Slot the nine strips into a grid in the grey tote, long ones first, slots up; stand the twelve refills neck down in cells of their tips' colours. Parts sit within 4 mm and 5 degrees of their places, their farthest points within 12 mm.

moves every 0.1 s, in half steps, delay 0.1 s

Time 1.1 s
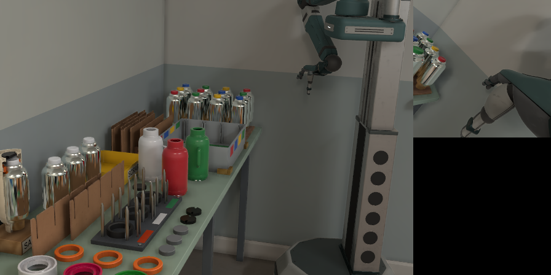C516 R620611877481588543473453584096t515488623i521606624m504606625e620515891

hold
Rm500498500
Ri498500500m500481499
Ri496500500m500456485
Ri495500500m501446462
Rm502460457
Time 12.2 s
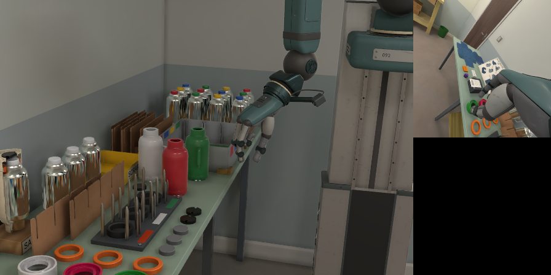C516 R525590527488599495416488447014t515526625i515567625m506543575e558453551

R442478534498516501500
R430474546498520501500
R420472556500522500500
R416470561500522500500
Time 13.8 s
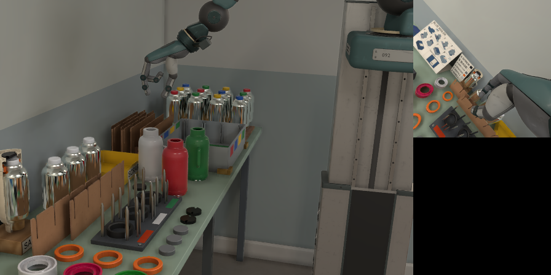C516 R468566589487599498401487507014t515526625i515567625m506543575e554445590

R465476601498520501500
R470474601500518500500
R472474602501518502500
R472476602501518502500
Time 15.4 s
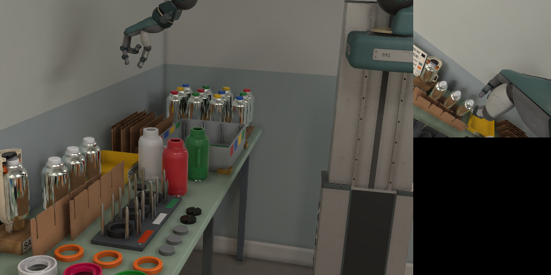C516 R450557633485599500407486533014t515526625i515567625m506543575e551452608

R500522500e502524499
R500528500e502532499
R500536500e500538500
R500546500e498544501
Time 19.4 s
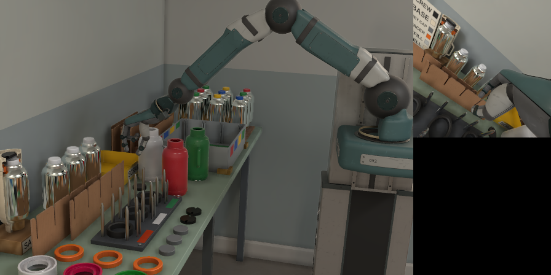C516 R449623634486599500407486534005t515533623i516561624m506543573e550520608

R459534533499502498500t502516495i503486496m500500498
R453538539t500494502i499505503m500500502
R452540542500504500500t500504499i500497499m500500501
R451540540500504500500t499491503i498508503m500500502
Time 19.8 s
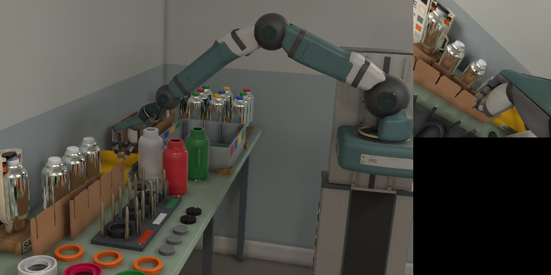C516 R439631642487599500407488536000t516538622i517557624m506543574e544534612

R451540540
R456540536500502500500
R466542528500502500500
R480540516
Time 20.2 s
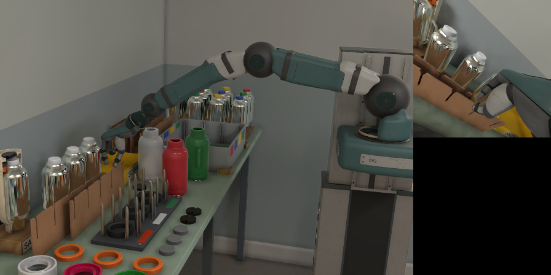C516 R429640650488599500408489537006t515532624i516562626m506543575e539554616

R492536507
R499530503
R501526502
R500514500
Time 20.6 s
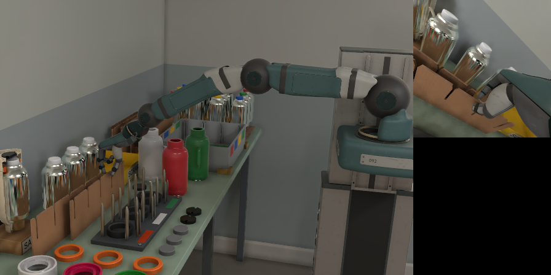C516 R428647651488599501408489537006t515532624i516562626m506543575e538562616

hold
hold
hold
Rt500505500i501494500
hold
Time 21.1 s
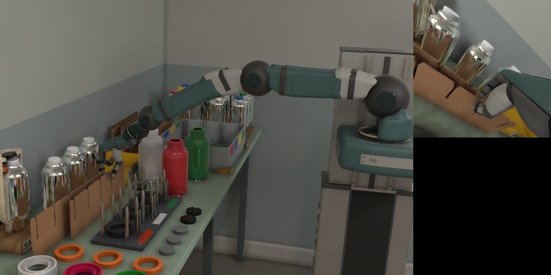C516 R428648651488599501408488537005t515533624i516561626m506543575e538562616

Rt500505500i501493500
Rt500505500i500494500
Rt500504500i500494499
Rt500505500
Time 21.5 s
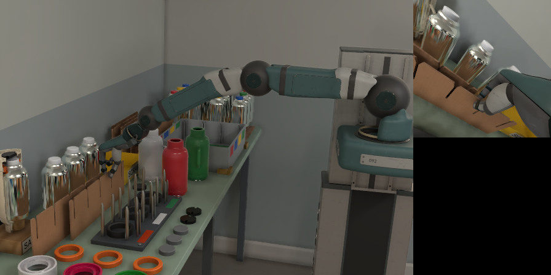C516 R428647651488599501408488537000t515538625i516554626m506543575e538562616

Rt501511496i502487495m500500498
Rt503524489i505476488m500500497
Rt504532482i507467481m500500497
R500490500t504532483i507468482m500500497
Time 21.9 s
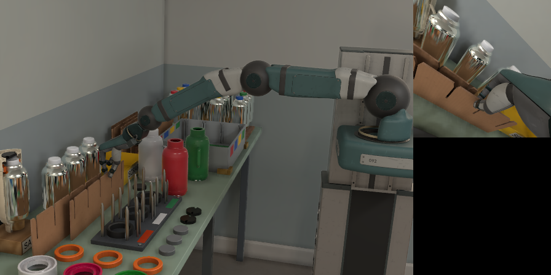C516 R428648651488599501408488537000t515540624i517552625m506544572e538562616

R502480499m500500497
R507472497t505530484m500500497
R514468497m500500497
R514470497
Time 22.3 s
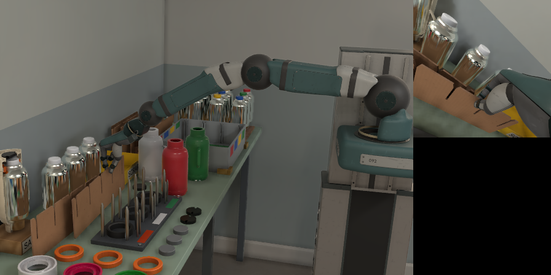C516 R429642650488599501408488537000t515540624i517552625m506544568e539555616

R512478498m500500497
R507488497
Rm500500497
hold
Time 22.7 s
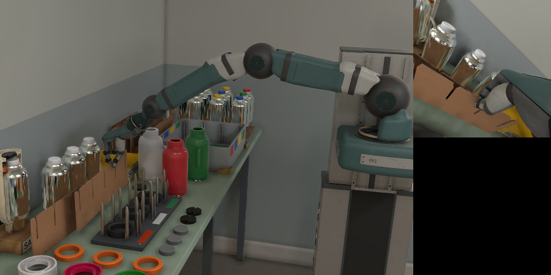C516 R431639650488599501408488537000t515540624i517552625m506544565e540550616

hold
Rm500501499
hold
hold
R499500498
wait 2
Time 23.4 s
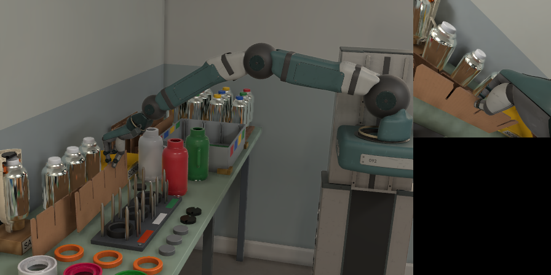C516 R431639650488599501408488537000t515540624i517552625m506545563e540550616

hold
R500486500
R500470500
R502446499
R504428499
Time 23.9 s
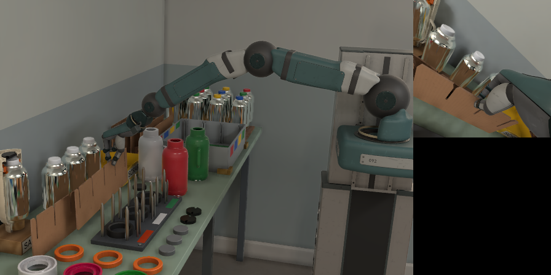C516 R431635650488599501408488537000t515540624i517552625m506545563e541546615

R506410498
R506398498
R508394499
R510398498
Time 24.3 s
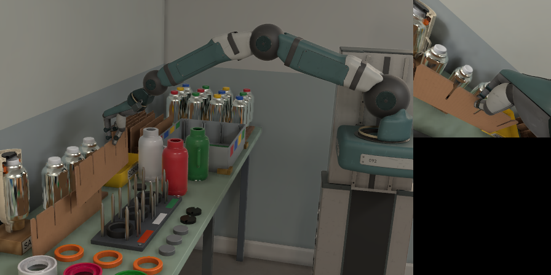C516 R432614649487599501408488537000t515540624i517552625m506545563e545532614

R509408496
R509422496
R509442496
R507462497
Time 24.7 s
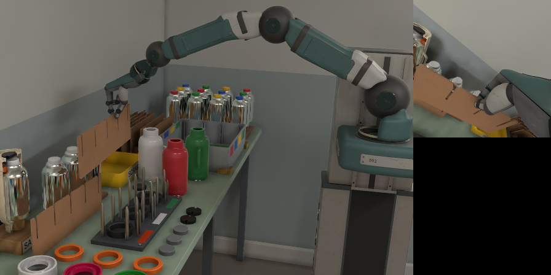C516 R434596649488599501408488537000t515540624i517552625m506545563e550523612

R504482499
R500494500
hold
hold
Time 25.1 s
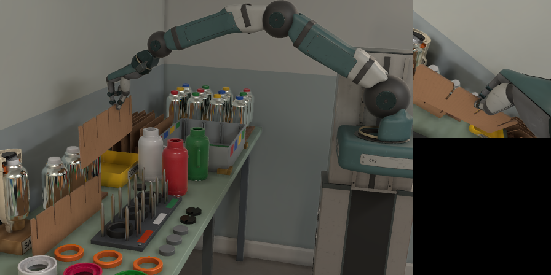C516 R435592649488599501408488537000t515540624i517552625m506545563e550522612

R499500485500498500500
R499500468500496500500
R499498445500492500500
R499500423500490500500
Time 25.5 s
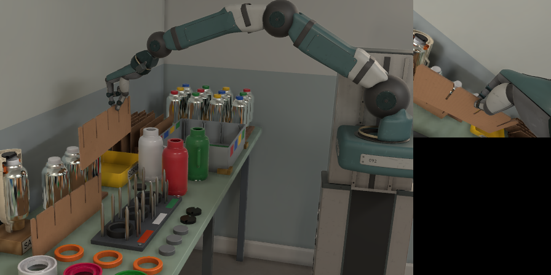C516 R435592644488599501407488535000t515540624i517552625m506545563e551520609

R499498406500486500500t506531484
R501498395500486500500
R505498389500484500500
R509500388499484498500
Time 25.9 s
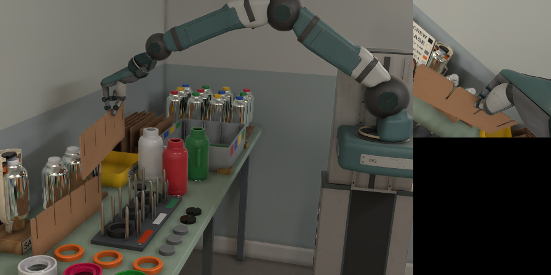C516 R435592623487599499404488525000t515540624i517552625m506545563e552514601

R512500391497484499500
R516498389498484501500
R521498390500484500500
R523498391500484500500
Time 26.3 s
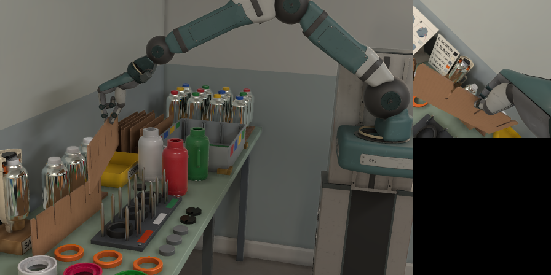C516 R438592600488599498402488513000t515540624i517552625m506545563e556509592

R528500391500484500500
R530498393500484500500
R535498393499484498500
R539498393499484498500
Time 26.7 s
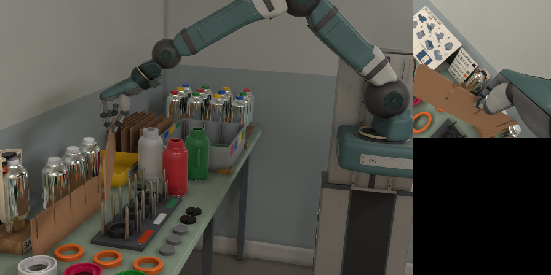C516 R445591577488599496401488501000t515540624i517552625m506545563e560505584

R542498395500482500500
R547500397498482501500
R550498400498484501500
R555498400500482500500
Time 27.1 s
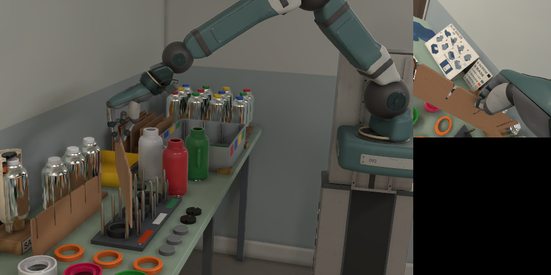C516 R454591555489599494401488488000t515540624i517552625m506545563e566501578

R558498404499482498500
R560498405499482498500
R566498407500482500500
R569498410498482501500
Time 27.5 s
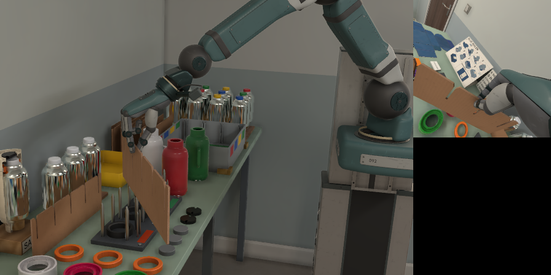C516 R467591534490599493404488474000t515540624i517552625m506545563e572497572

R572498413499482498500
R575500414499482498500
R578500417500480500500
R582500422500480500500
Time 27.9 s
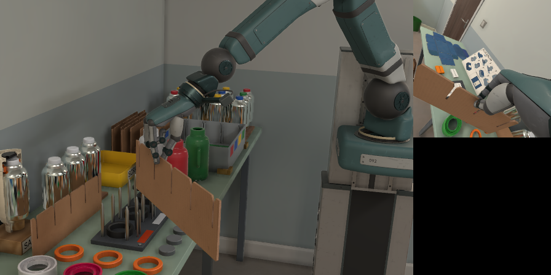C516 R483591516491599491409488461000t515540624i517552625m506545563e580493568

R585498425497482499500
R588498428499482498500
R591498434500480500500
R594498437500480500500
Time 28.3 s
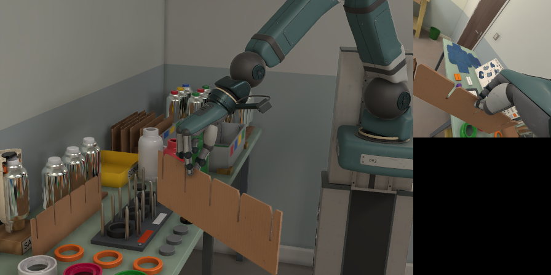C516 R501591501492599490415488448000t515540624i517552625m506545563e588490566

R598498442499480498500
R601498445499480498500
R603498449500478500500
R605498454500478500500
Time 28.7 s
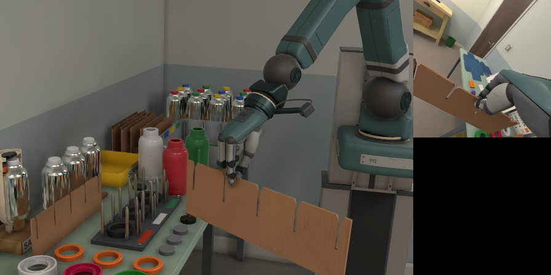C516 R522590489494599488425488435000t515540624i517552625m506545563e596487565

R607498460499478498500
R608498464499478498500
R608500470499478498500
R610498474499478498500
